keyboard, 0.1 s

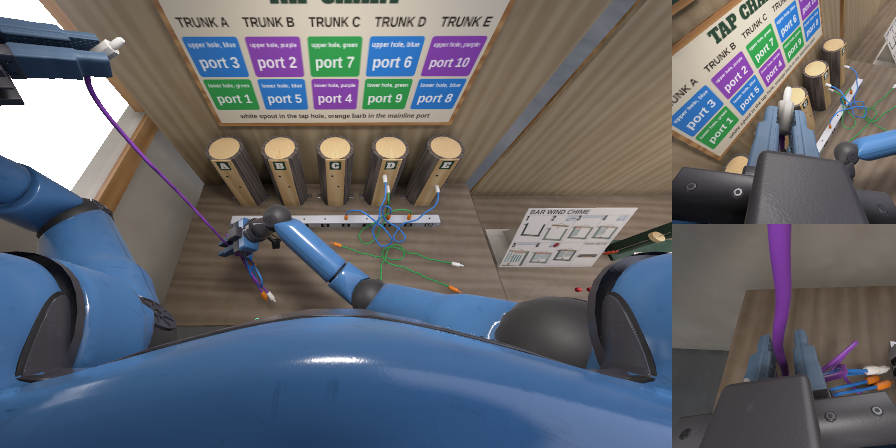R -343 647 258, -83 53 -18, -22 0 98, 22. L -295 145 308, 66 40 63, 47 43 -77, 15. Base. Head 0 62. Camera 1738, 0 88 47, 100 0 0

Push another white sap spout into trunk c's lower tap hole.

R> a1 f2 w1 L> x14
